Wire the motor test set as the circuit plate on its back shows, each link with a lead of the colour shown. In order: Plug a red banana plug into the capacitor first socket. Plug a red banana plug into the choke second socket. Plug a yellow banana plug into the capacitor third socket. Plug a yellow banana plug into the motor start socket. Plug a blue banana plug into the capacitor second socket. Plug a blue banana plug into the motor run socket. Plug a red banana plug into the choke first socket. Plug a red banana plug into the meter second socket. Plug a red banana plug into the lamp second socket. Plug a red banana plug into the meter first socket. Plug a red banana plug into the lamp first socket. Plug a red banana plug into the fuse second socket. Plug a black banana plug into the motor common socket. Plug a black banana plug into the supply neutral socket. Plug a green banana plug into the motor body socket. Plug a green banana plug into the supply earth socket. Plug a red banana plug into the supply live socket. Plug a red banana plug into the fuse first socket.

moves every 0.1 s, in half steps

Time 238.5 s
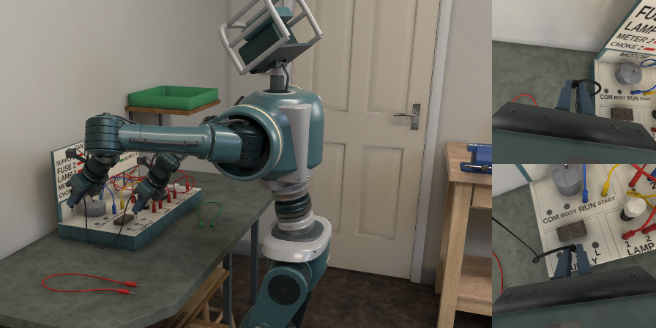C515 R410647642447582523540500592011e469593698 L371632611443577529545500589011e421561528

hold
hold
L500500498
hold
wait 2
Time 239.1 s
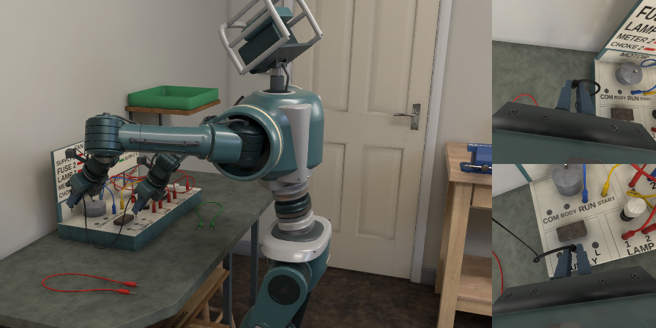C515 R410647642447582523540500592011e469593698 L371632611443577529545500589011e421561528

R500508500
R500514502
R502518502
R500518502
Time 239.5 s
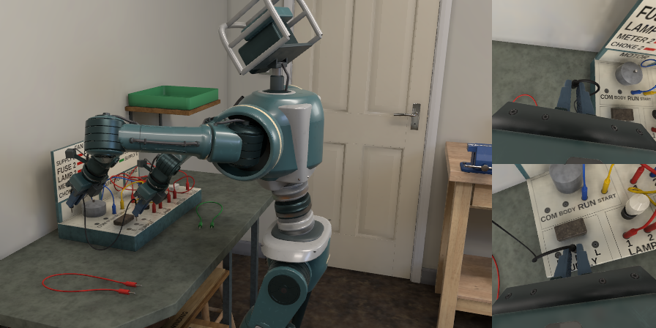C515 R411650642447582523540500592011e469594698 L371632611443577529545500589011e421561528

R500514502
R500510500
R500508500
R500506498
